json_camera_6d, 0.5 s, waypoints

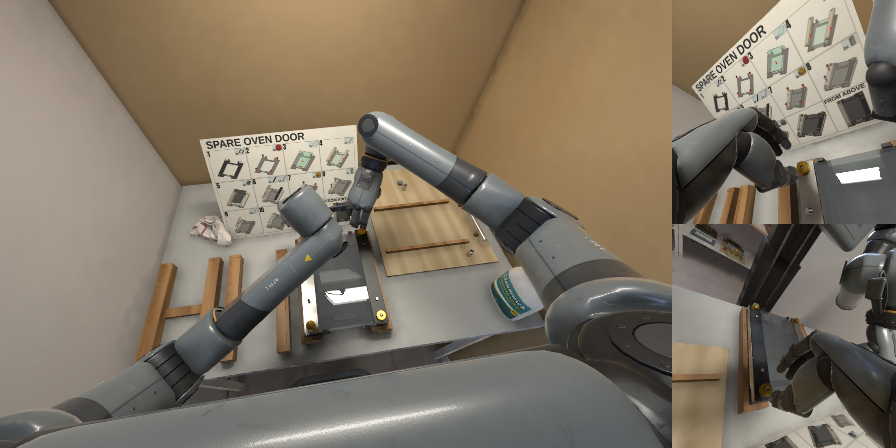R 76 -17 685, 0 57 82, -46 73 -51, 27, tips 17 25 123, 25 68 125, 6 68 124, -13 40 67. L -90 5 670, 0 57 82, 47 72 -51, 26, tips 17 -25 124, 25 -68 125, 6 -68 125, -13 -40 67. Base. Camera 658, 0 -57 -82
{"right": {"position": [0.076, -0.017, 0.685], "rotation": [0.889, 0.374, -0.263, -0.457, 0.728, -0.511], "gripper": 0.027, "thumb": [0.017, 0.025, 0.123], "index": [0.025, 0.068, 0.125], "middle": [0.006, 0.068, 0.124], "ring": [-0.013, 0.040, 0.067]}, "left": {"position": [-0.090, 0.005, 0.670], "rotation": [0.883, -0.383, 0.271, 0.469, 0.723, -0.507], "gripper": 0.026, "thumb": [0.017, -0.025, 0.124], "index": [0.025, -0.068, 0.125], "middle": [0.006, -0.068, 0.125], "ring": [-0.013, -0.040, 0.067]}, "base": [0.000, 0.000, 0.000]}

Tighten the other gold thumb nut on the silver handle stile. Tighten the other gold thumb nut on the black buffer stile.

{"right": {"position": [0.074, 0.019, 0.728], "rotation": [0.893, 0.366, -0.261, -0.449, 0.738, -0.504], "gripper": 0.026, "thumb": [0.017, 0.025, 0.123], "index": [0.025, 0.069, 0.125], "middle": [0.006, 0.068, 0.124], "ring": [-0.013, 0.040, 0.067]}, "left": {"position": [-0.090, 0.037, 0.716], "rotation": [0.884, -0.382, 0.269, 0.468, 0.723, -0.508], "gripper": 0.027, "thumb": [0.017, -0.026, 0.124], "index": [0.025, -0.068, 0.125], "middle": [0.006, -0.068, 0.125], "ring": [-0.013, -0.040, 0.066]}, "base": [0.000, 0.000, 0.000]}
